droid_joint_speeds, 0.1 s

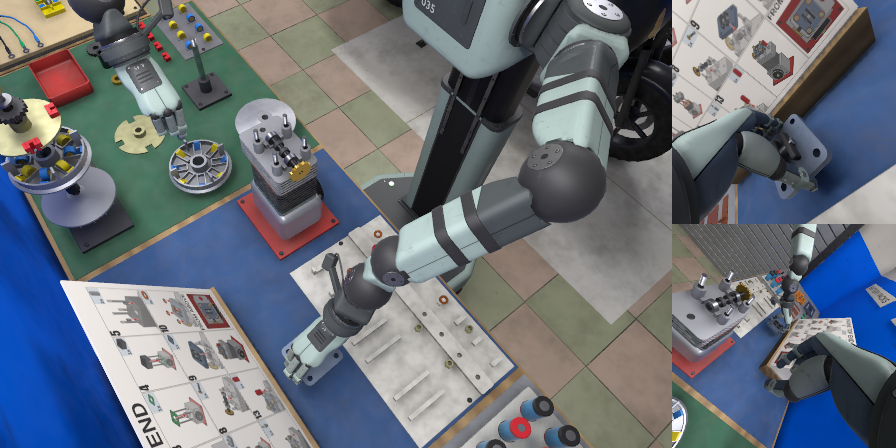R joints 117 11 33 50 -6 -68 -78, 615 -77 295, -1 0 -100, 0 100 0, 11, tips 13 23 105, 13 56 106, 5 37 63, -8 33 56. L joints 102 35 37 82 22 14 -38, 612 283 57, 1 0 -100, -100 -5 -1, 75, tips 13 5 105, 17 -84 106, 3 -83 105, -11 -83 102. Torso joints 824. Base. Camera 723 452 880, -31 -37 -88, -80 59 4

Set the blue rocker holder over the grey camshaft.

[-0.01, -0.01, 0.00, -0.02, 0.00, -0.01, 0.00, 0.87, 0.000, 0.000, 0.000, 0.000, 0.000, 0.000, 0.000, 0.000, 0.000, 0.000, 0.000, 0.000, 0.53, 0.03, 0.19, 0.64, 0.61, 0.14, 0.36, 0.25, 0.000, 0.000, 0.000, 0.000, 0.000, 0.000, 0.000, 0.000, 0.000, 0.000, 0.000, 0.000, -0.002, 0.000, 0.000, 0.00]
